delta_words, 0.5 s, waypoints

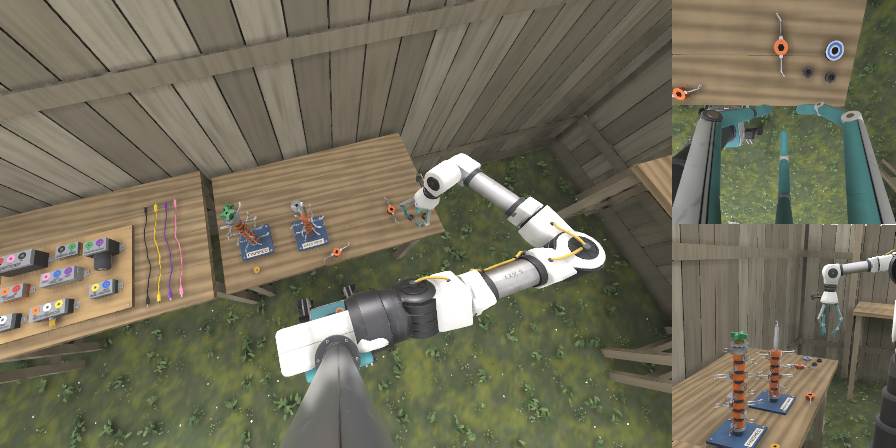R 313 954 401, 0 100 -1, 97 0 -23, 44, tips 0 -28 199, 25 14 200, -24 14 199. Base. Camera 1163, 0 93 36, 100 1 0

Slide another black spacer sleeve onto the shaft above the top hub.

R right 49 down 164 away 81 tipaway 1 ccw 3 close 1t500500500i500500500m500500500 B500500500
